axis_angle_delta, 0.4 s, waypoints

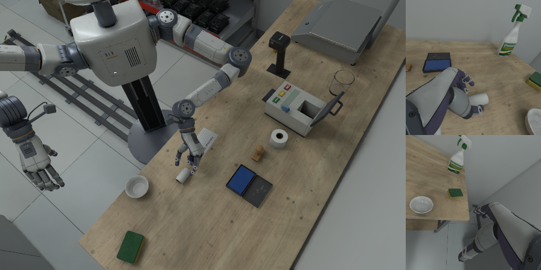R 534 -325 244, 0 0 -100, 100 0 0, 96, tips 15 -12 123, 21 106 124, 4 106 125, -13 107 122, -28 104 102. L 626 54 62, 35 -62 -71, -87 -49 0, 34, tips 15 -13 124, 15 -81 125, 6 -44 75, -10 -40 66, -21 -39 60. Base. Camera 1048 24 1008, -48 14 -87, 40 91 -8

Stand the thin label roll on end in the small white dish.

right position: 0.0 0.0 0.0
left position: 0.0 0.1 -0.5; rotation: 0.31 -0.93 0.19 0.1; gripper: 2.8; thumb: 0.0 -0.6 -0.1; index: 0.0 0.6 0.0; middle: 0.0 0.0 -0.2; ring: 0.0 0.0 -0.1; little: 0.0 0.0 -0.2
base: 0.0 0.0 0.0
